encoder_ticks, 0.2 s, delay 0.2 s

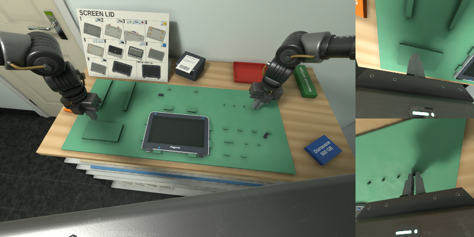R joints 95 47 -125 92 -59 2 -32, 516 -410 34, 0 0 -100, -23 -97 0, 6. L joints 103 32 -127 103 -58 4 -35, 512 273 84, 0 0 -100, -23 -97 0, 0. Torso joints 809. Base. Head -7 58. Camera 119 -9 630, 53 -7 -85, -13 -99 0
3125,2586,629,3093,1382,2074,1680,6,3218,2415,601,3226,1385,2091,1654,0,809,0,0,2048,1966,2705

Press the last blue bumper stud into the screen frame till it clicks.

3157,2593,642,3136,1349,2075,1710,0,3218,2415,600,3225,1386,2092,1654,0,809,0,0,2048,1968,2705
